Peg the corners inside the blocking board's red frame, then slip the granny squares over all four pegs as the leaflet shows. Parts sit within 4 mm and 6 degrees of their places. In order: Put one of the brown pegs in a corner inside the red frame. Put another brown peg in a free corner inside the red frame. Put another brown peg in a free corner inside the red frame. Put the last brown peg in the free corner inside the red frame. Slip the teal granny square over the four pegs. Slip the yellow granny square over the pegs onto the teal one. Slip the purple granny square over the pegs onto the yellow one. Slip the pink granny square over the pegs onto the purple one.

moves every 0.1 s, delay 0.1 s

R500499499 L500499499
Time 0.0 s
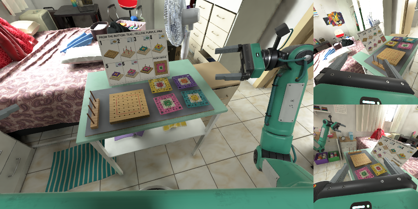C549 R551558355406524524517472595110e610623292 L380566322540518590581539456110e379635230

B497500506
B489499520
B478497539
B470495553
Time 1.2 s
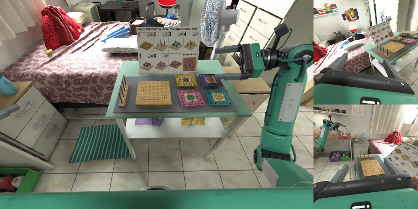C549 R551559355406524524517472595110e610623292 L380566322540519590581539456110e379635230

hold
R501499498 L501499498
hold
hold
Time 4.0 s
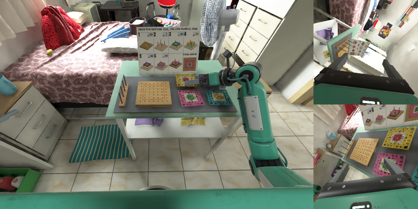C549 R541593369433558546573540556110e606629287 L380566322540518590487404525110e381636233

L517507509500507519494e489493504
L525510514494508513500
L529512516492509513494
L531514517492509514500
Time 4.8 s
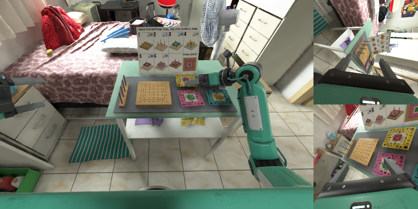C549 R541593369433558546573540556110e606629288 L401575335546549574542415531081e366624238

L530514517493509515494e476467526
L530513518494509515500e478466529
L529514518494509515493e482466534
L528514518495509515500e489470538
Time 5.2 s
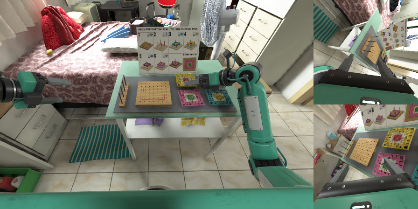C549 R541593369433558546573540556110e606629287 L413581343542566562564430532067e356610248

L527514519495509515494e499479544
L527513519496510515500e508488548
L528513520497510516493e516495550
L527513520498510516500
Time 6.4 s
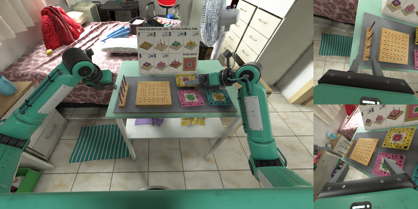C549 R541593369433558546573540556110e606629287 L446600370510589545599491496036e372599297

L511519509501505507500
L505515503501502503500
L502508500501501501503
hold
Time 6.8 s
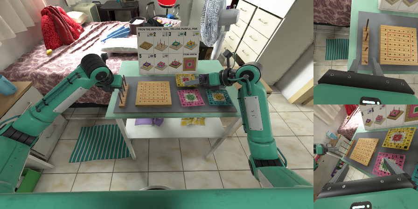C549 R541593369433558546573540556110e606629287 L450607373505589546599500489036e377599301

L500500499
L500499499500500499495
L500499499
hold
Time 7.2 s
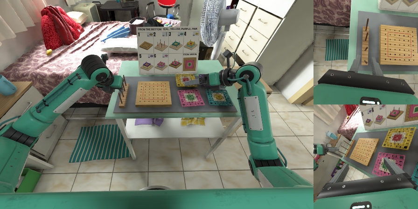C549 R541593369433558546573540556110e606629287 L450607373506589546599499489034e377600301

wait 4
R500499498 L500498498
hold
hold
hold
L502507497500500501500
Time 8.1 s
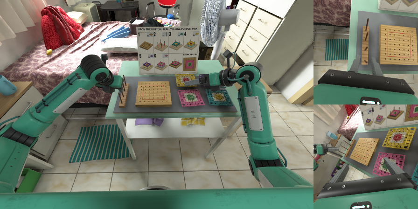C549 R541593368433558546573540556110e606629287 L450607373506589546599499489034e377600301

L504516494
L504521494
L501519497e501511493
L500513499
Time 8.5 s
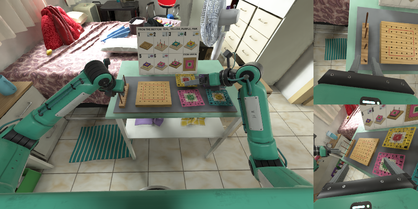C549 R541593368433558546573540556110e606629287 L451613372505589546599500489034e377602299

L500508499
R500498499
hold
hold
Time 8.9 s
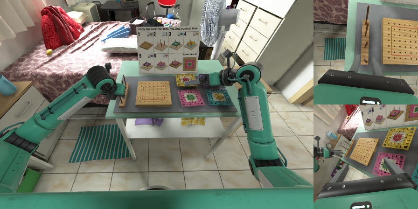C549 R541592368433558546573540556110e606629287 L451617372505589546599500489034e377604297

L500499499500500500466
hold
hold
hold
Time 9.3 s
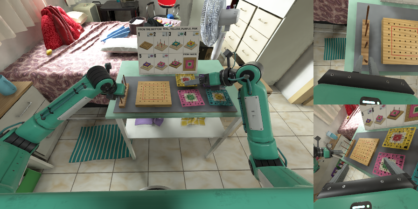C549 R541592368433558546573540556110e606629287 L451617372505589546599500489008e377604297

hold
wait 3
L500492499
L500484499
L500475499
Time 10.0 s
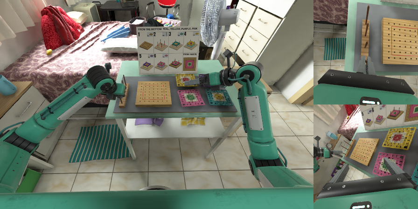C549 R541592368433558546573540556110e606629287 L451616372505589546599500489005e377604298

L503470501
L517474510500501501500
L532481520500503501500
L541490526500505500500
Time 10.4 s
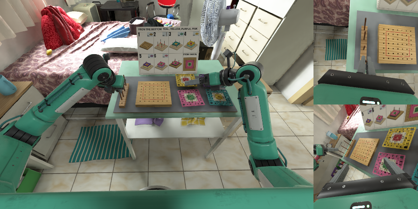C549 R541592368433558546573540556110e606629287 L454605373505589546599500489005e380599304

L543496527500506499500e538497526
L543500526501507499500e538499522
L544501527501508500500e538497521
L543501527501507500500
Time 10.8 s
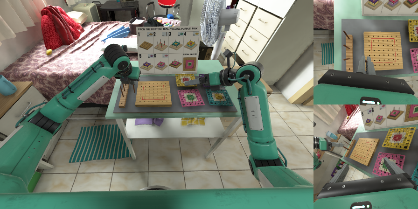C549 R541592368433558546573540556110e606629287 L471603384509589544598500480005e395597315

L543501527501507499500
L543501526501507499500
L543501526501508499500
L543503526501507500500
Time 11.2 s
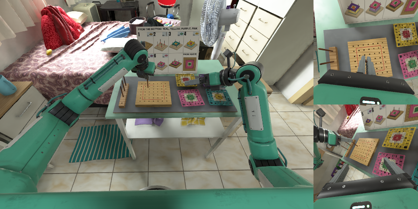C549 R541592368433558546573540556110e606629287 L489604396513589544595500470005e411593323

L540504525501507500500
L528508518
L515511510501502499500
L505509504
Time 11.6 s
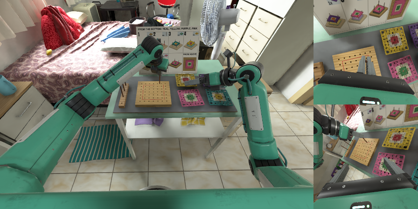C549 R541592368432558546573540556110e605629287 L505606406516589542592501462005e425589328

L501504501
L500501500
hold
hold
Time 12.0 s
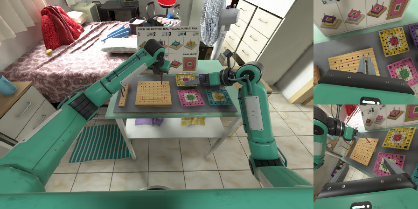C549 R541592368432558546573540556110e606629287 L507609407518589543592500461005e427590328

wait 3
L498499499
hold
L498499499
hold
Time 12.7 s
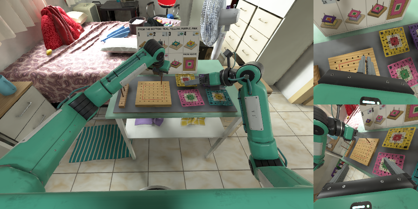C549 R541592368432558546573540556110e606629287 L507609407517589543592501461005e427590328

hold
L500499496
L501500494
L501500494
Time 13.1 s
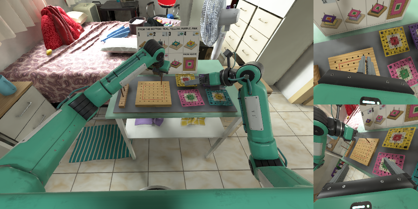C549 R541592368432558546573540556110e606629287 L507609406517589543592500461005e427590328

hold
hold
hold
L500500498500500501500
L500502497
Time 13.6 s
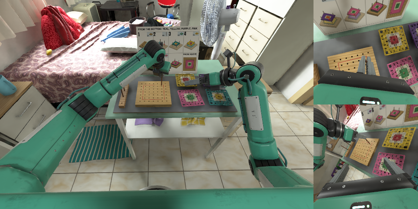C549 R541592368432558546573540556110e606629287 L507609406517589543592501461005e427591328

L500504497
L499506498
L499507499
L499510499
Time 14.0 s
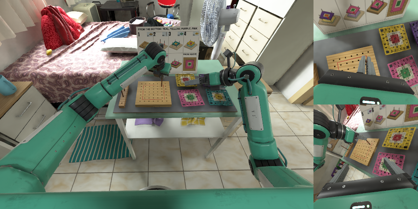C549 R541592368432558546573540556110e606629287 L507611405517589543592501461005e427591328

L499514500
L499518500
L499519500
hold
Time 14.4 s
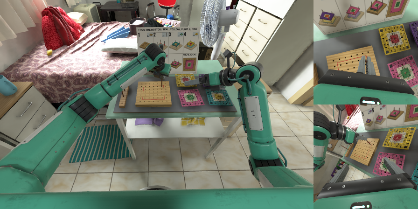C549 R541592369432557546573540556110e606629288 L508611406517588545592502461005e426592328

hold
hold
L499509500
L499502500
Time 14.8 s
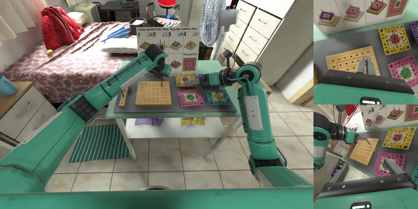C549 R541592369432558546573540556110e606629288 L508612406517588545592502461005e426592328

L499497500
L499493499
L499492498
L499493498
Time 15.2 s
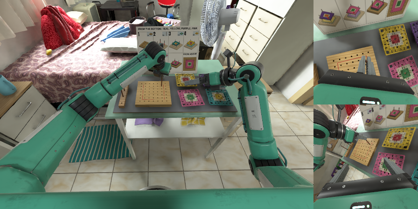C549 R541592368432558546572540556110e606629287 L507610405517589543592501461005e427591328

L499497499
hold
hold
hold
L499500500501500499500
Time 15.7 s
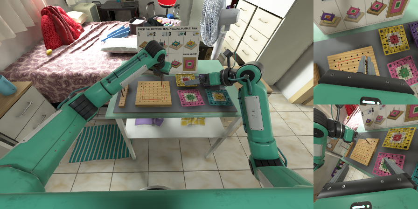C549 R541592368432558546573540556110e606629287 L507609405517589543592501461005e427590328

L499501501
L499502501
L499501500
L499502499
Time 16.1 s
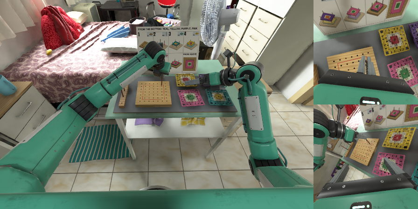C549 R541592368432558546573540556110e606629287 L507610406517588543592501461005e426591328

L499504499
L499507499
L499508499
L499509499
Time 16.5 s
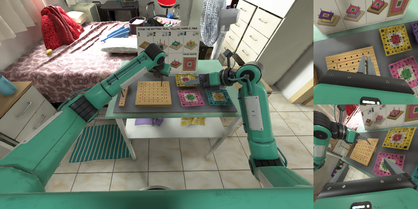C549 R541592368432558546573540556110e606629287 L507613406517588543592501461005e426592327

L499509499
L499506499
hold
hold
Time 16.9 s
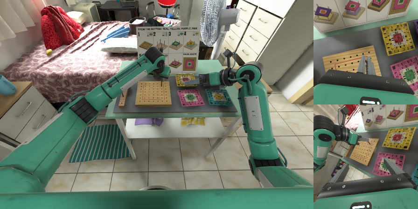C549 R541592368432558546573540556110e606629287 L507616406517588543592501461005e426593326

hold
L500498499501500500529
hold
L499499499
hold
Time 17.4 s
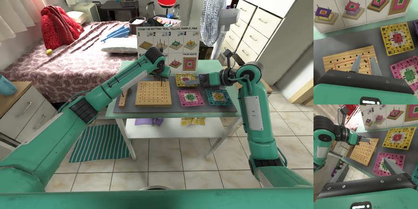C549 R541592368432558546573540556110e606629287 L507616406517588544592501461034e426594326

L499493499e504500500
L499482499
L497469498
L492460496500499500500
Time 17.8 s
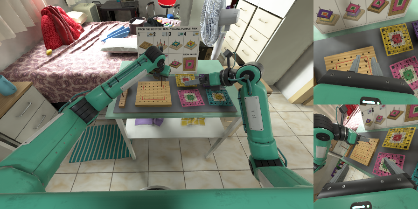C549 R541592368432558546573540556110e606629287 L507613406517588544592501461034e427593327

L481466492500497500500
L466482486499495500500
L454497483499493500500
R498499499 L451501482500493500500
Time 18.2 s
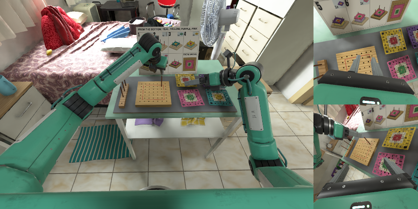C549 R541593368432557546572540556110e605629287 L500601403516588544594501465034e420589328

L451502481500493500500
L451502480499493500500
L452503480499493500500e464511481
L452502481500493500500e466510480
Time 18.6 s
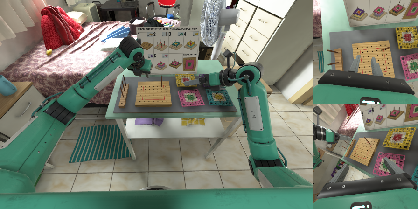C549 R541593368432558546572540556110e606629287 L480602395511588546597501475034e404593321

L452502481500492500500e465508479
L451502481499492500500e465505478
L457503483499494500500
L467505486499495501500
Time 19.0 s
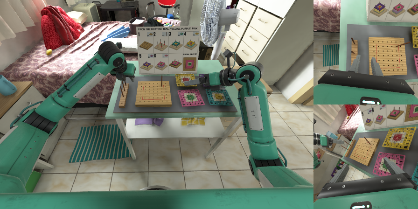C549 R541592368432558546572540556110e606629287 L460602388507588547599500485034e389596312

L479506491
L491505496500499500500
L498503499
hold
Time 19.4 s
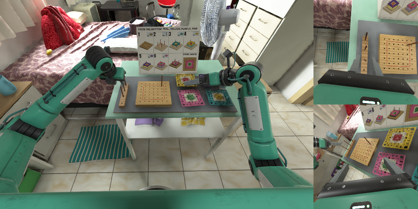C549 R541592368433558546573540556110e606629287 L450605384504588547599501490034e381597306

L500500499
hold
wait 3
L502499499
hold
